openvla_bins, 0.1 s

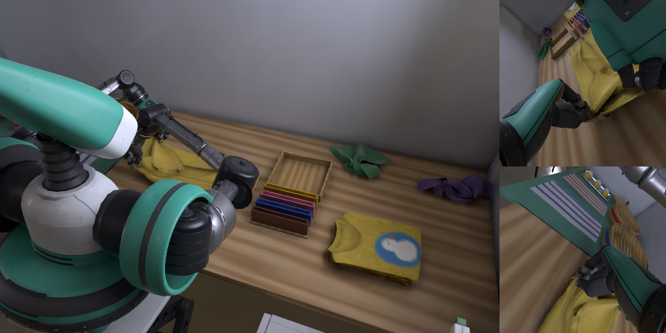R -364 -10 1227, 4 76 65, -93 -21 30, 0, tips 14 39 124, 22 53 126, 2 50 125, -12 47 122, -27 49 109. L -307 -98 1328, 3 76 65, -93 -22 30, 0, tips 16 -39 125, 22 -50 126, 5 -50 125, -12 -47 122, -27 -49 109. Base. Camera 1680, -3 -76 -65

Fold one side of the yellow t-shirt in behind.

127 122 124 128 128 128 0 128 128 128 128 128 128 128 128 128 128 128 128 128 128 128 127 122 123 128 128 128 0 128 128 128 128 128 128 128 128 128 128 128 128 128 128 128 128 128 128
